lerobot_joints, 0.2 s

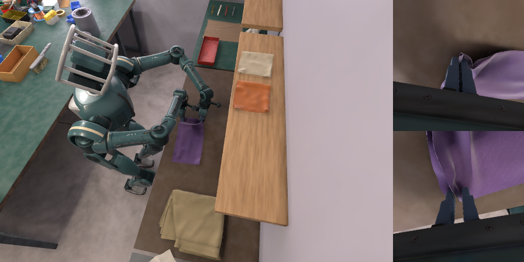R joints 84 -16 -97 71 84 -87 88, 382 155 807, 3 -7 -100, -1 -100 7, 14. L joints 92 36 -106 85 103 -74 -135, 501 163 813, -9 -14 -99, 0 -99 14, 2. Torso joints 313. Base. Camera 598 -609 1929, -9 52 -85, 99 17 0
{"right_j1.pos": 83.9, "right_j2.pos": -15.6, "right_j3.pos": -97.4, "right_j4.pos": 71.2, "right_j5.pos": 84.1, "right_j6.pos": -86.7, "right_j7.pos": 88.0, "right_grip.pos": 12, "left_j1.pos": 91.9, "left_j2.pos": 36.2, "left_j3.pos": -105.6, "left_j4.pos": 84.9, "left_j5.pos": 102.8, "left_j6.pos": -73.5, "left_j7.pos": -134.8, "left_grip.pos": 2, "t1.pos": 312.6, "forward.pos": 0.0, "left.pos": 0.0, "turn_left.pos": 0.0}

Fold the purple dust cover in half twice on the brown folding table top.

{"right_j1.pos": 83.8, "right_j2.pos": -16.7, "right_j3.pos": -96.9, "right_j4.pos": 69.0, "right_j5.pos": 84.4, "right_j6.pos": -86.7, "right_j7.pos": 86.6, "right_grip.pos": 38, "left_j1.pos": 90.7, "left_j2.pos": 36.5, "left_j3.pos": -104.4, "left_j4.pos": 83.1, "left_j5.pos": 104.9, "left_j6.pos": -73.8, "left_j7.pos": -137.5, "left_grip.pos": 0, "t1.pos": 312.6, "forward.pos": 0.1, "left.pos": 0.0, "turn_left.pos": 0.0}
